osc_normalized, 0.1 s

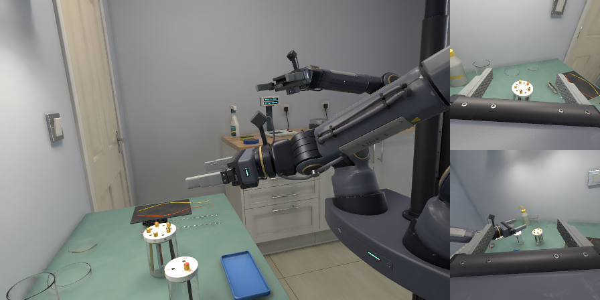R 311 -221 427, 86 50 -7, 48 -86 -17, 110. L 586 33 238, 89 -42 -17, -42 -91 0, 110. Camera 641 574 391, -19 -96 -19, -97 21 -8

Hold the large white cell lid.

[0.037, 0.022, -0.016, -0.015, 0.016, 0.014, -1.00, 0.003, -0.005, -0.020, 0.000, 0.000, 0.000, -1.00]
